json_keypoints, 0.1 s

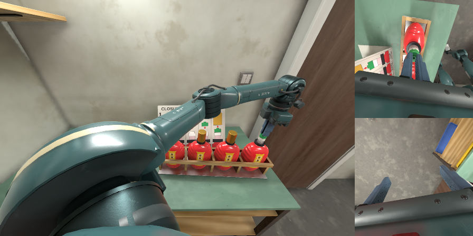R 377 -299 343, 0 0 -100, 0 100 0, 110. L 625 194 259, 0 0 -100, -66 -75 0, 8. Base. Head 56 32. Camera 79 74 591, 47 70 -54, 83 -56 0
{"right": {"points": [376.7, -298.5, 463.5, 376.7, -363.6, 343.5, 377.0, -233.6, 343.5]}, "left": {"points": [625.2, 193.2, 379.1, 615.7, 183.0, 259.1, 634.4, 204.1, 259.1]}, "base": [0.0, 0.0, 0.000], "head": [0.977, 0.566]}

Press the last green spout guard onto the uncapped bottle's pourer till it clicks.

{"right": {"points": [377.0, -298.5, 463.4, 376.9, -363.5, 343.5, 377.2, -233.5, 343.4]}, "left": {"points": [625.4, 193.3, 373.1, 616.3, 183.6, 253.1, 633.9, 203.5, 253.1]}, "base": [-0.1, 0.0, 0.000]}
